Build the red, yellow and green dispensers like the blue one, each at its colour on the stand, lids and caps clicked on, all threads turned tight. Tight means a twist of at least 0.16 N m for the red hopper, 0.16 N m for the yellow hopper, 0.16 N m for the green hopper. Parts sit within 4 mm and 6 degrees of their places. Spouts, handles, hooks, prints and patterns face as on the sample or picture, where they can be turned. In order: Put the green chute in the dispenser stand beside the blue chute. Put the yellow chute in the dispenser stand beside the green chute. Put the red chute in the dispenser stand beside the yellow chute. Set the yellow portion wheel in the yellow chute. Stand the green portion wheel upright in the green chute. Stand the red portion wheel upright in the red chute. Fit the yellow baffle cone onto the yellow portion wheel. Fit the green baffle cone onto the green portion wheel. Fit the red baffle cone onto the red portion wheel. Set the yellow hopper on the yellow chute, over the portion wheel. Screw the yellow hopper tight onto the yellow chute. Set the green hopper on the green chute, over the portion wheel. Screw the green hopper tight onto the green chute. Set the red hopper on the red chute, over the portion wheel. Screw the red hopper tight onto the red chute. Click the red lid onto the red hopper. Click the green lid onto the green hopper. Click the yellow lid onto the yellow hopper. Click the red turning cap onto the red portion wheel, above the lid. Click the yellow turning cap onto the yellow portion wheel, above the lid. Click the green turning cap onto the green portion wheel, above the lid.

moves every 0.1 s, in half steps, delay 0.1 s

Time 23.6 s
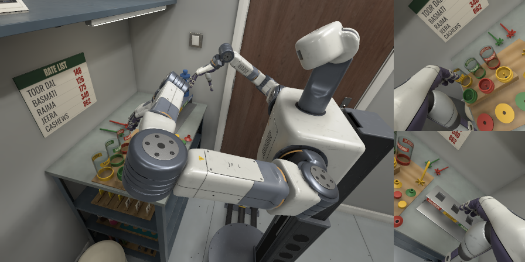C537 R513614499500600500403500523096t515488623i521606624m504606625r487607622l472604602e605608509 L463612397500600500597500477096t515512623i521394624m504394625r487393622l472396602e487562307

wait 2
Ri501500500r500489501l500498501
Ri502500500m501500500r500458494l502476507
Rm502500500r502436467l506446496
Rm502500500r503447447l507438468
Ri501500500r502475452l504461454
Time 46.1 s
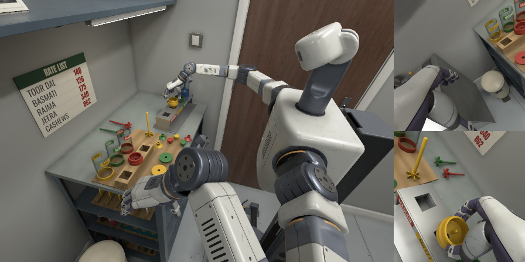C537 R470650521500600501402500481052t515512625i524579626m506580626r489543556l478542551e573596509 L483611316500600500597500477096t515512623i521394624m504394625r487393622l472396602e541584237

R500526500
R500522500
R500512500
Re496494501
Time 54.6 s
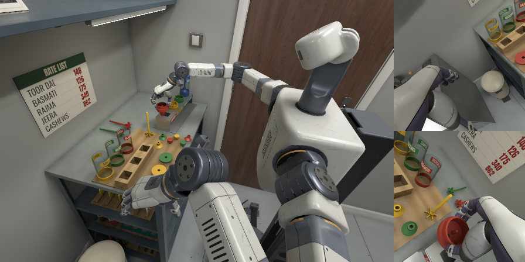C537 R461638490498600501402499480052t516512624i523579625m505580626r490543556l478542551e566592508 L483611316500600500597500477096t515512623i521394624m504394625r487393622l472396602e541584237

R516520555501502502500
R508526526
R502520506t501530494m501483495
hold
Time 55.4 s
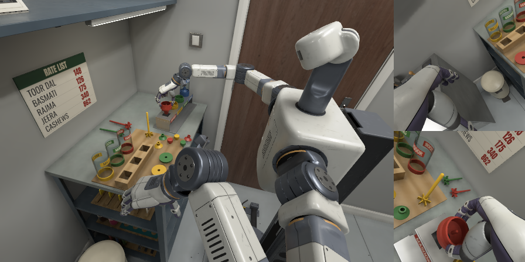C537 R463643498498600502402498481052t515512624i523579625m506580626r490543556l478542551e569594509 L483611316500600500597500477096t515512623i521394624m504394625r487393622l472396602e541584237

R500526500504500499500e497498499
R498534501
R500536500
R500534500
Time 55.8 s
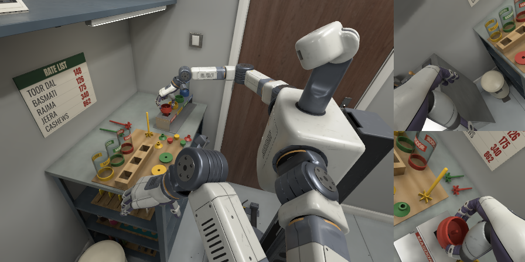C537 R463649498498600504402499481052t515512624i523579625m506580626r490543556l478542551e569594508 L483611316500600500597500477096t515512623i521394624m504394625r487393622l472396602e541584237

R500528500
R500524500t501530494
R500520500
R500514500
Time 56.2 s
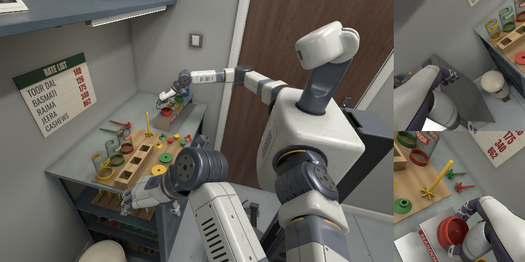C537 R463655498498600503402499481052t515512624i523579625m506580626r490543556l478542551e568596508 L483611316500600500597500477096t515512623i521394624m504394625r487393622l472396602e541584237

hold
hold
hold
R500502500500498500500t501523496i499489498m500487496
Rt500508500i500496500m500496499
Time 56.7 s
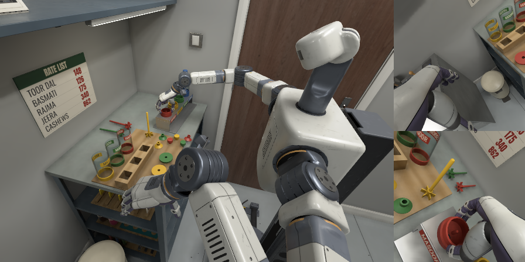C537 R463655498498600504402498480052t514512624i523579625m506580626r490543556l478542551e568597508 L483611316500600500597500477096t515512623i521394624m504394625r487393622l472396602e541584237

R501502502500498500500t500499500i500501500m500501500
Rt500497500i500503500m500503500
Rt500495500i500505500m500506500
R500498500t501490500i500511500m500512500r500498504l501498502
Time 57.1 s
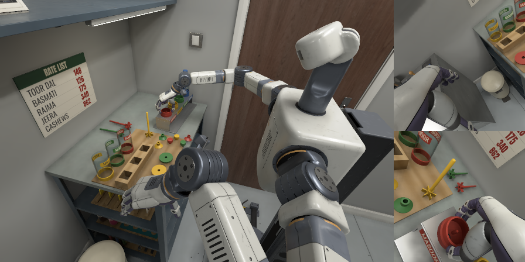C537 R463655498498600504402499480058t514509624i524582625m506583626r490543556l478542551e568597508 L483611316500600500597500477096t515512623i521394624m504394625r487393622l472396602e541584237

R500484500t501490500m500508500r500499504l500499503
R498464497t501507500i500493500m500492499r500498510l501498508
R488448486500506500500t500512500i500489500m500489499
R476440468499514498500t500512500i500489500m500488500l501499505
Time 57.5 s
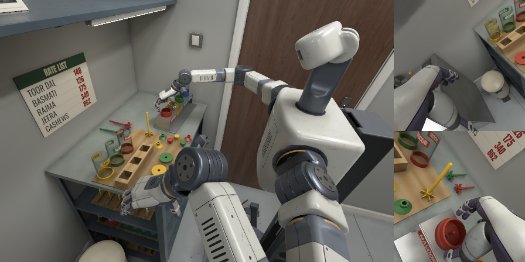C537 R462649497498600504402498481057t515509625i524582626m506582625r490540564l479539558e568595508 L483611316500600500597500477096t515512623i521394624m504394625r487393622l472396602e541584237

R458444446499524498500t500511500i500488500m500488500
R447454430497530499500t500510500i500488500m500488500e442476479
R441458422497534499500t500510500i500492500m500493500
R441460424497534499500t500509500i500495500m500495500
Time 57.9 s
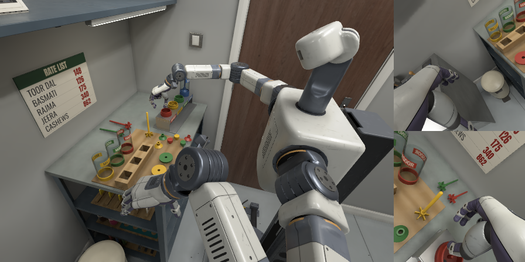C537 R452638484499600502400499501032t515521625i524569626m506569625r490541566l479539560e557590504 L483611316500600500597500477096t515512623i521394624m504394625r487393622l472396602e541584237

R445462426497534499500t501505499i500495499m500496499r500500499
R450468435497530499500t500503500i500498500m500498500r501500500
R467490455497520499500t500506499i499496499m500496499r500500499l500500499
R482514478499510498500t501514496i499493498m500494498r500500497l500500497
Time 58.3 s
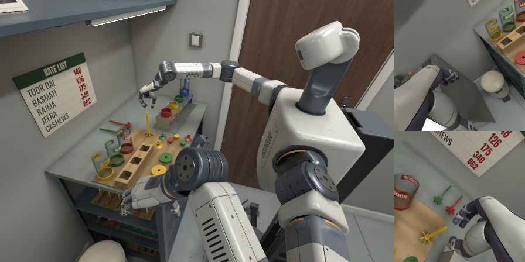C537 R442632471500600500402500521023t515527624i524565625m506566625r490541566l479539559e544588496 L483611316500600500597500477096t515512623i521394624m504394625r487393622l472396602e541584237

R497518495500504500500t499500500i500501500m500501500r500499500l500500501
R500508500t500496501r500500501l500500501
Rr500500502
hold
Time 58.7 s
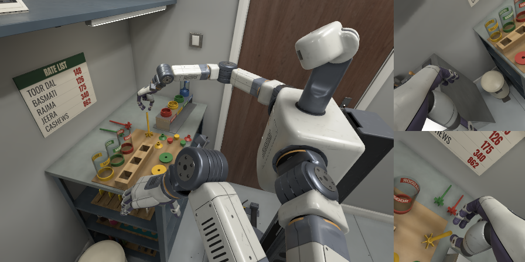C537 R442635470500600500403500523023t515529624i524566625m506566625r490540566l478539560e543589496 L483611316500600500597500477096t515512623i521394624m504394625r487393622l472396602e541584237

hold
hold
R500512500
R498524501
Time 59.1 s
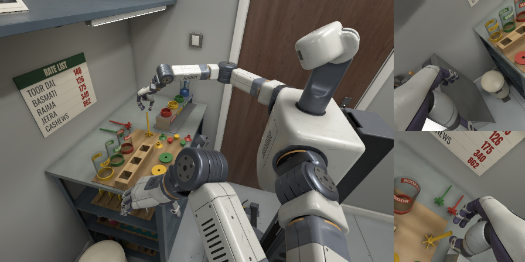C537 R442635470500600500403500523024t515528624i524566625m506567625r490540566l478539560e543589496 L483611316500600500597500477096t515512623i521394624m504394625r487393622l472396602e541584237

R498532501
R500530500t500505500i500495500m500496500e500506500
R500528500
R500522500t500505500i500495500m500496500
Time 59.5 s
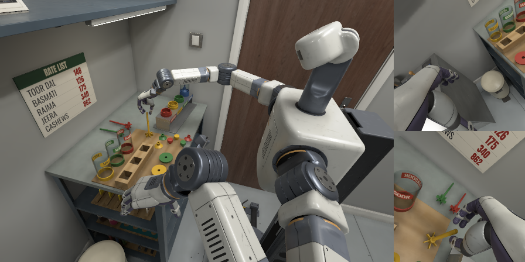C537 R441642470500600500403500523018t515531624i524563625m506564625r490540566l478539560e543591495 L483611316500600500597500477096t515512623i521394624m504394625r487393622l472396602e541584237

R500516500t500504500i500495500m500496500
R500506500t500504500i500495500m500496500
Rt500504500i500495500m500496500
Rt500504500i500494500m500496500
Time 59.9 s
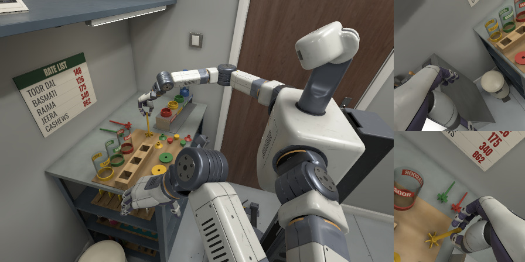C537 R442644470500600500403500523008t515535624i524557626m506559625r490540566l478539560e543592495 L483611316500600500597500477096t515512623i521394624m504394625r487393622l472396602e541584237

Rt500504500i500494500m500496500
Rt500504500i500494500m500495500
Rt499500500i500498499m500495500
R500498500t500504499i499497499m500499500
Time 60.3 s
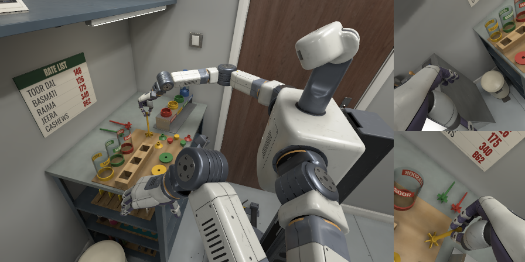C537 R442644470500600500403500523002t515537625i524553626m506556626r490540566l478539560e543592495 L483611316500600500597500477096t515512623i521394624m504394625r487393622l472396602e541584237

R500492500t501509497i499496498m500498498r500500498l501500498
R500484500t501509497i500500499m500499498r500500497
R500474500t502510497i501500500m500496498l501500497
R500470500m500495498r500500497
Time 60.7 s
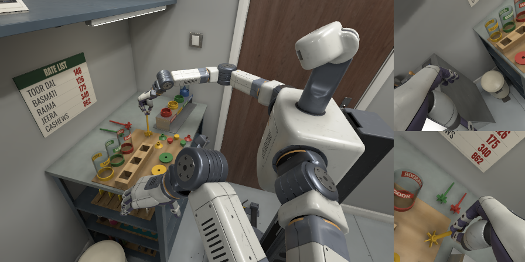C537 R441641470500600500403500523000t515539624i523548625m506557625r490540563l479539558e543591495 L483611316500600500597500477096t515512623i521394624m504394625r487393622l472396602e541584237

R500472500m500494498r500500497l500500498
R500478500t501508498l500500498
Ri500501500r500501497l500500498
R500496500t500507498i500502500l500501498
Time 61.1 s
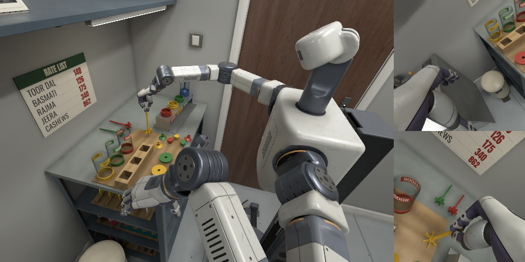C537 R442636470500600500403500523000t515539624i524548625m506557626r490540560l479539555e543589496 L483611316500600500597500477096t515512623i521394624m504394625r487393622l472396602e541584237

R500500500t500506498
Rm500495498
R501498502t501507498
R507488510
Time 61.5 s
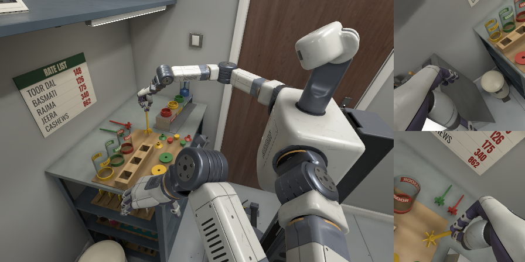C537 R442636470500600500403500523000t515539625i523548625m506557626r490541559l478540554e543589496 L483611316500600500597500477096t515512623i521394624m504394625r487393622l472396602e541584237

R512472521500502500500
R520452537
R530436550502502499500e531468520
R535424558504504499500
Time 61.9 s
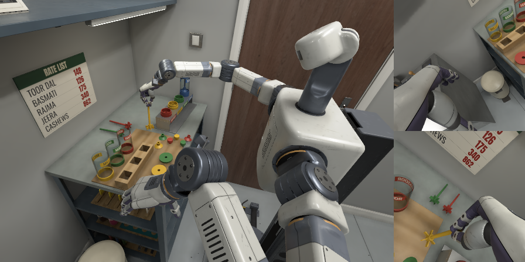C537 R446627477500600501403500524000t515539625i523548625m507557626r490541559l478540554e548585499 L483611316500600500597500477096t515512623i521394624m504394625r487393622l472396602e541584237

R537424562504504499500
R538426566503504501500
R540432572502504499500
R546446580503504498500
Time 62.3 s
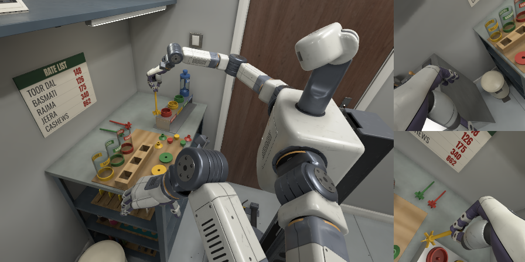C537 R454612491500600503404499527000t515539625i523548625m507557626r490541559l478540554e556580503 L483611316500600500597500477096t515512623i521394624m504394625r487393622l472396602e541584237

R549462585504504499500e549490522
R552482590504504499500e555496523
R553500592504504499500e558502521
R550514587503504498500
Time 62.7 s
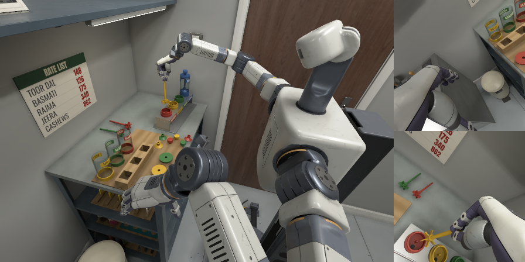C537 R464607510501600506405499530000t515539625i523548625m507557626r490541559l478540554e567579508 L483611316500600500597500477096t515512623i521394624m504394625r487393622l472396602e541584237

R542516575502504499500
R526522548
R513530523
R503524505
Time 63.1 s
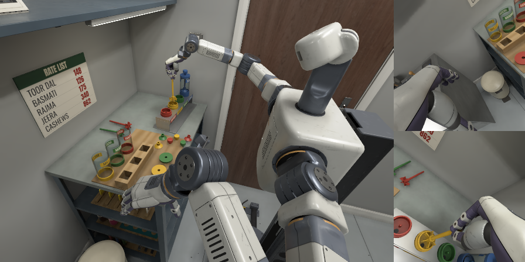C537 R471612521501600507405499531000t515539625i523548625m507557626r490541559l478540554e574582510 L483611316500600500597500477096t515512623i521394624m504394625r487393622l472396602e541584237

R501514502
R499508498
hold
hold
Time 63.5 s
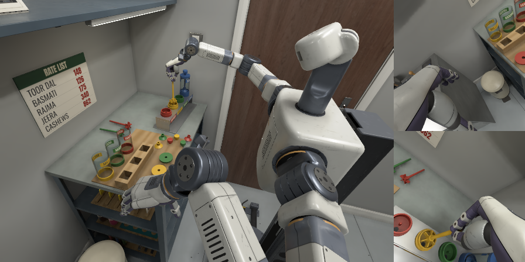C537 R471614521502600507405499531000t515539625i523548625m507557626r490541559l478540554e574583510 L483611316500600500597500477096t515512623i521394624m504394625r487393622l472396602e541584237

R500500500
hold
hold
R500502500502500503500
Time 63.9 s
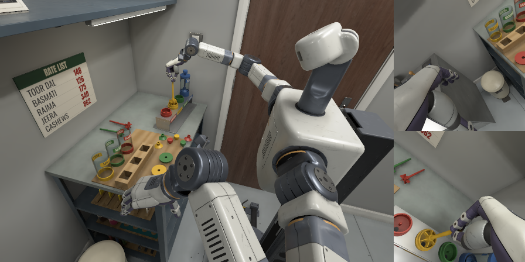C537 R471614521502600507405499531000t515539625i523548625m507557626r490541559l478540554e574583510 L483611316500600500597500477096t515512623i521394624m504394625r487393622l472396602e541584237

R500504500
R500504500504500502500
R500504500
R500502500500500500500
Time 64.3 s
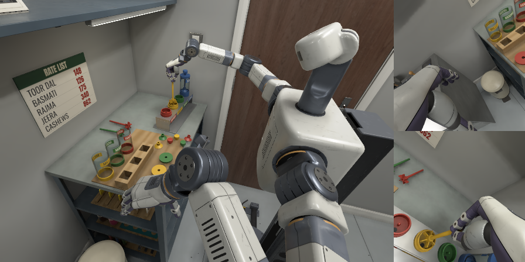C537 R471615521500600509405497531000t515539625i523548625m507557626r490541559l478540554e575583510 L483611316500600500597500477096t515512623i521394624m504394625r487393622l472396602e541584237

hold
hold
R501500502
R503502501
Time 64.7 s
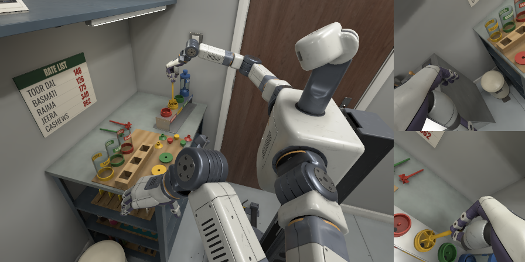C537 R471615521500600509405497531000t515539625i523548625m507557626r490541559l478540554e575583510 L483611316500600500597500477096t515512623i521394624m504394625r487393622l472396602e541584237

R502510499
R500516500
R500518500
R500516500
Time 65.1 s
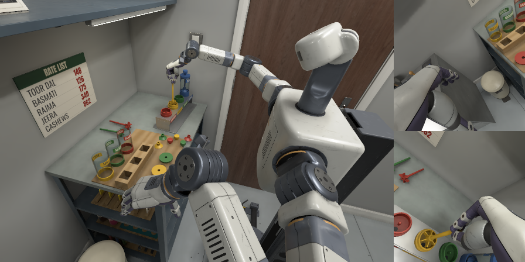C537 R471618521500600509405497531000t515539625i523548625m507557626r490541559l478540554e576584510 L483611316500600500597500477096t515512623i521394624m504394625r487393622l472396602e541584237

hold
R500502500
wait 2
R500506500
R500514500t502505499m500496498
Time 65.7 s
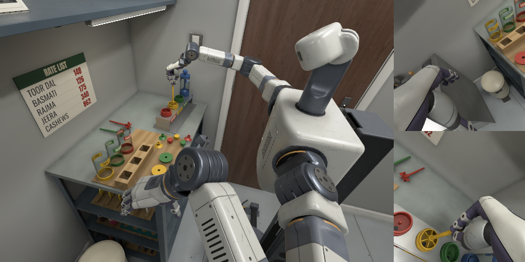C537 R471619521500600509405497531000t515539625i523548625m507557626r490541559l478540554e576585510 L483611316500600500597500477096t515512623i521394624m504394625r487393622l472396602e541584237

R500516500t501502499i500501500m500499499
R500514500t500499500m500501500
R500510500t500497500i501505502m500503500
Rt500495500i500504501m500505500
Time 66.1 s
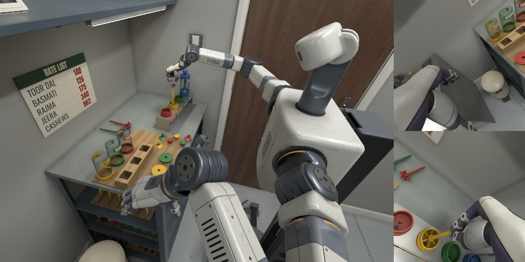C537 R471622521500600509405497531000t515537625i523546624m507558626r490541559l478540554e576585511 L483611316500600500597500477096t515512623i521394624m504394625r487393622l472396602e541584237

Rt500489499i500521501m500512499r500500502l500500502
R500498500t500492500i501519501m500509499l500500503
R500488500t500495500i500514501m500503500l500500503
R500474500i501505499r500500502l500500503
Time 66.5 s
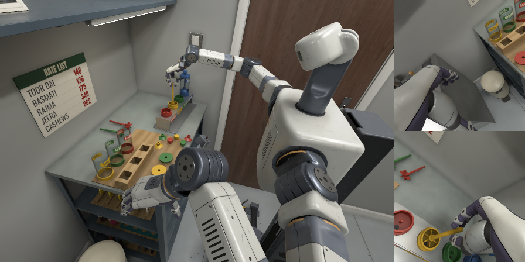C537 R471622521500600509405497531022t515528624i523563626m507568625r490541561l478540556e576585511 L483611316500600500597500477096t515512623i521394624m504394625r487393622l472396602e541584237

R500458500r500500502
R500448500e496480498
R500454500r500500502
R500468500r500500502l501499501
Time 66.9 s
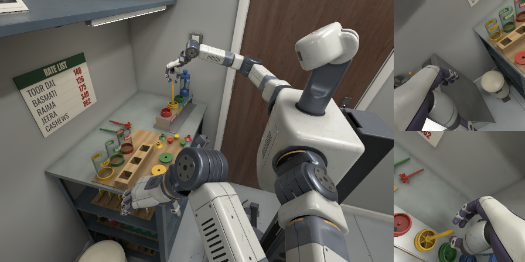C537 R471613521500600509405497531022t515528625i524565625m507566626r490541563l478540558e575582510 L483611316500600500597500477096t515512623i521394624m504394625r487393622l472396602e541584237

R500486500
Rr500500502
R500500500l500500501
Rr500499501
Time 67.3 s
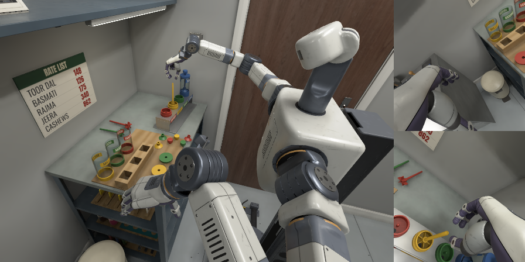C537 R471610521500600509405497531022t515528625i524565625m507566626r490541566l479539559e575582510 L483611316500600500597500477096t515512623i521394624m504394625r487393622l472396602e541584237

hold
B500498505
B500494513
B500490523
B500486532
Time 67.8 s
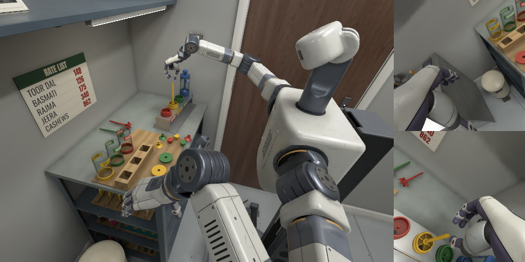C537 R467610519500600509404497529022t515528625i524565625m507566626r490540566l479539560e570582511 L485611314500600500598500480096t515512623i521394624m504394625r487393622l472396602e547584237

B499482541
B498478549
B498474556
B497471564
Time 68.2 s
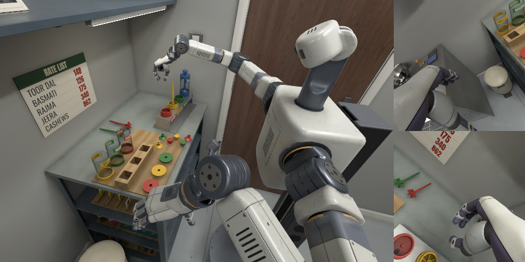C537 R451610509499600508401497516022t515528625i524565625m507566626r490540566l479539560e553582515 L495611308500600500600500492096t515512623i521394624m504394625r487393622l472396602e568584240

B494468570
B491466574
B490464578
B488463580
